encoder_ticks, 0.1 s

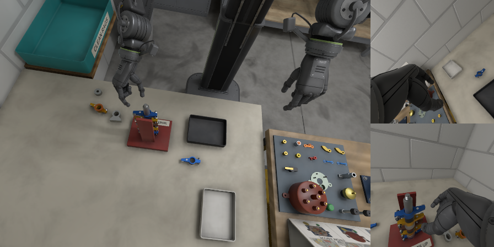R joints 26 76 -49 103 32 -37 101, 531 -403 215, 33 38 -87, 75 -66 0, 26, tips 12 13 104, 12 66 106, 5 37 62, -8 34 55, -18 33 50. L joints 115 15 -120 102 69 -62 96, 543 1 360, 0 0 -100, -100 0 0, 26, tips 12 -13 105, 13 -65 105, 5 -37 62, -9 -34 56, -18 -33 50. Torso joints 860. Base. Camera 823 -266 748, -40 5 -91, -11 99 11
2349,2909,1485,3220,2407,1622,3199,26,12,13,104,12,66,106,5,37,62,-8,34,55,-18,33,50,3353,2223,686,3210,2833,1347,3137,26,12,-13,105,13,-65,105,5,-37,62,-9,-34,56,-18,-33,50,860,0,0,2048

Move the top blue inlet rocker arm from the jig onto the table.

2402,2880,1453,3218,2414,1594,3184,26,12,13,104,12,66,106,5,37,62,-8,34,55,-18,33,50,3354,2222,687,3211,2832,1346,3138,26,12,-13,105,13,-65,105,5,-37,62,-9,-34,55,-18,-33,50,860,0,0,2048
